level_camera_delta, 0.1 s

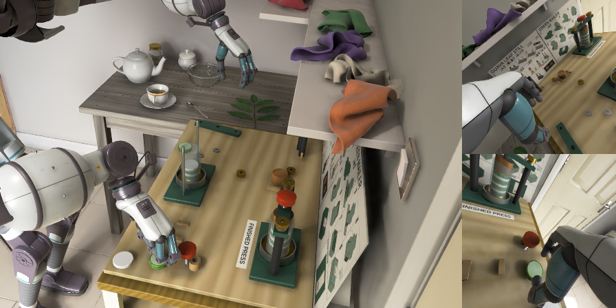R -133 796 680, 2 100 -2, 68 -2 -73, 31, tips 24 23 135, 24 94 136, 8 55 92. L 42 609 1278, 2 100 -1, -85 2 53, 63, tips 21 -16 153, 34 -100 155, 9 -99 155. Base. Camera 841, 3 58 81, 100 -6 0

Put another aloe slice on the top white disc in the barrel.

R500505501501501500500t500499500i500500500m500500500 L500500500500500500501t500500500i500500500m500500500 B500500500
